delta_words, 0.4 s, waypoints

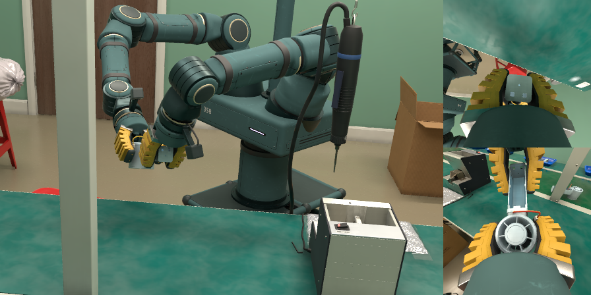R -130 489 1126, 42 33 -85, -84 -22 -50, 51. L -91 462 1050, -31 91 28, -89 -18 -41, 27. Camera 615, 3 38 93, 100 -7 0

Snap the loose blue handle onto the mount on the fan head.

R right 2 near 1 tipaway 0 close 10 L left 2 up 1 away 3 tipnear 1 cw 1 tipright 1 close 22
